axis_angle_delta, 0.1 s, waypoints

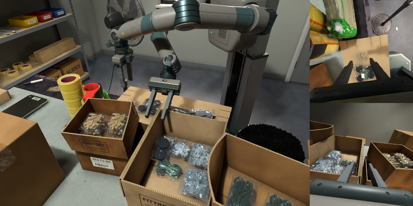R 688 431 205, 58 69 -43, 77 -64 0, 54. L 712 45 160, 0 0 -100, -71 -71 0, 65. Camera 876 1017 714, -25 -77 -59, -94 34 -5

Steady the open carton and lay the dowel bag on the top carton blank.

right position: -0.2 0.1 0.1; rotation: -0.47 0.64 -0.61 0.5; gripper: 5.8
left position: 0.0 0.0 0.1; rotation: 0.21 0.51 0.83 0.1
